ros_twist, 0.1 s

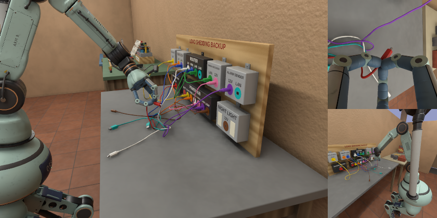R 476 -57 138, 43 -55 -71, -51 -80 31, 2, tips 0 -10 133, 5 3 130, -9 6 133. Base. Camera 319 -869 424, 22 91 -35, 97 -25 -4

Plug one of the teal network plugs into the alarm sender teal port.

twist: {linear: {x: 0.056, y: 0.250, z: 0.040}, angular: {x: -0.01, y: -0.05, z: 0.68}}
gripper: {position: 0.000}
thumb: {thumb_x: 0.000, thumb_y: 0.000, thumb_z: 0.000}
index: {index_x: 0.000, index_y: 0.000, index_z: 0.000}
middle: {middle_x: 0.000, middle_y: 0.000, middle_z: 0.000}
cmd_vel: {linear: {x: 0.000, y: 0.000}, angular: {z: 0.00}}
